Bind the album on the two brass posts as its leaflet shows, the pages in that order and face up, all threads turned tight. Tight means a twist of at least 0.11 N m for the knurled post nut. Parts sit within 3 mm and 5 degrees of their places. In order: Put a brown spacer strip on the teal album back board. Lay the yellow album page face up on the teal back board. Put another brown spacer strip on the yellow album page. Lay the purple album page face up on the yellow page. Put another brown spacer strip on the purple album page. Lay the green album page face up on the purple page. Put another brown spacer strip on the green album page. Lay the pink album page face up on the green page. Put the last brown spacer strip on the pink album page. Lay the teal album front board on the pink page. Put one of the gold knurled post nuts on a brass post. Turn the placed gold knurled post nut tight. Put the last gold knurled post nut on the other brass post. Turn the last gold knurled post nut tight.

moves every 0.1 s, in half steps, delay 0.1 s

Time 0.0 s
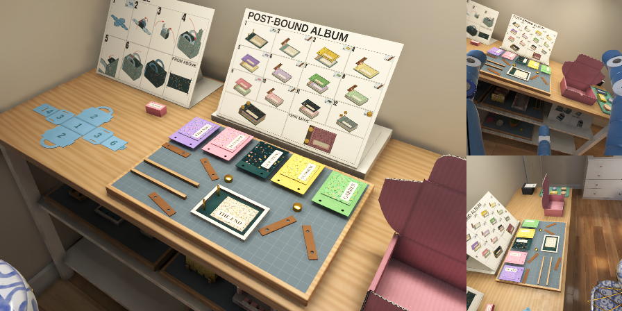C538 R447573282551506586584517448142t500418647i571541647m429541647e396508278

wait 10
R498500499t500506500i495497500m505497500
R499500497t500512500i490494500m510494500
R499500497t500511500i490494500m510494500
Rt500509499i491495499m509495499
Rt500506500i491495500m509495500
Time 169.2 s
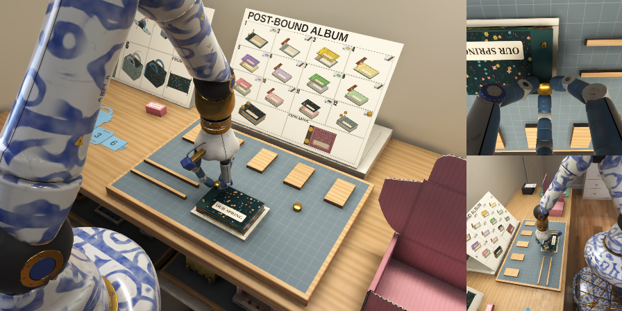C538 R489643409500600500467500595015t500485647i515508646m488507647e467518360

R500498500502614501500
R499498502502612501500
R499498502500614500500i488494494m511491493
R500500500500616500500
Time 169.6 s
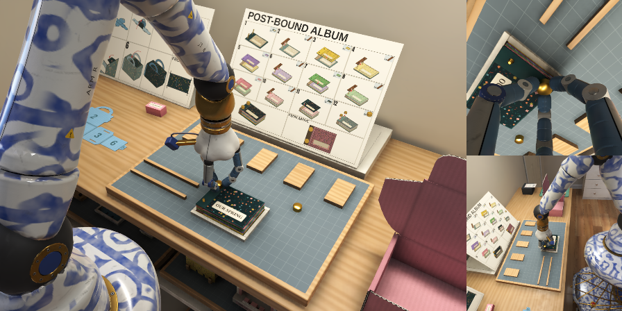C538 R489643409500600500558500581015t500484647i514508646m488507647e460517365

R500500500502616501500
R500498500502616501500
R500498500500614500500
R500500500500616500500
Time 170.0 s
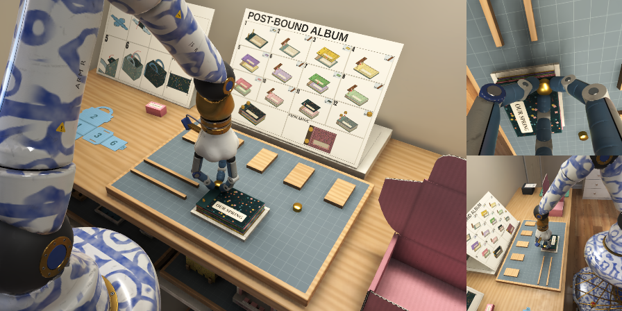C538 R489643409500600500598500519014t500484647i514508646m487507647e456518367

R500500500502614501500
R500498500502614501500
R500498500500614500500
R500500500500614500500
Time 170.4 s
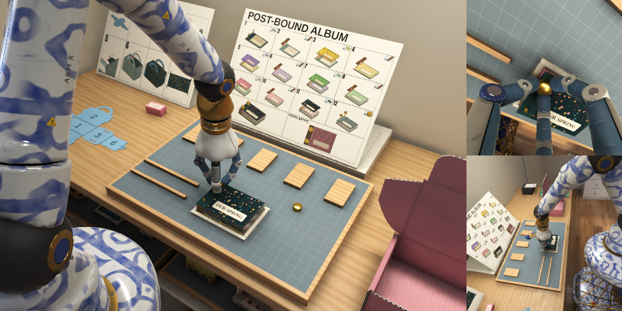C538 R488643409500600500579501438014t500484647i514508646m487506647e450519371

R501500498500614500500
R501500498500616500500
R501500498501614498500
R499500497500614500500
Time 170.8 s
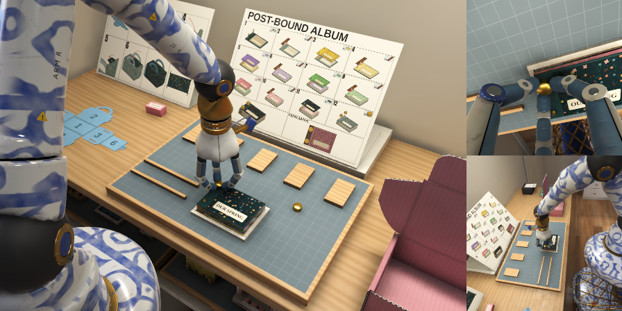C538 R489643409500600500506500400014t500484647i514508646m487506647e444521375

R499500497500616500500
R501500498500616500500
R501500498500606500500
R501500498500566500500e474518518
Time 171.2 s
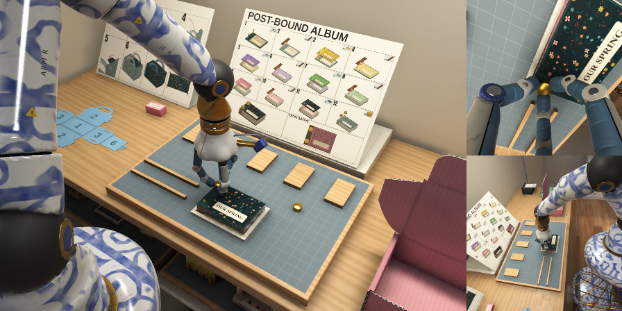C538 R488643409500600500429500430014t500484647i514508646m487506647e437524380

R501500498500524500500
Rt500510495i490493494m512493494
hold
Rt500508496i492495496m509495495
R499498497t500503499i497498499m503498499
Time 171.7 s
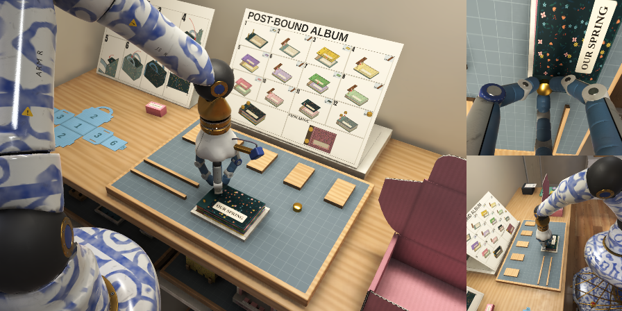C538 R489643409500600501416501446015t500484647i514508646m487506647e433526382

R499496497500494500500t500499500i501500500m500500499e490504506
R499496497500468500500t500499500i501501500m499500500e491502504
R501496498498436499500t500498500i502501500m499501500
R501498498498410499500t500498500i502501500m499501500
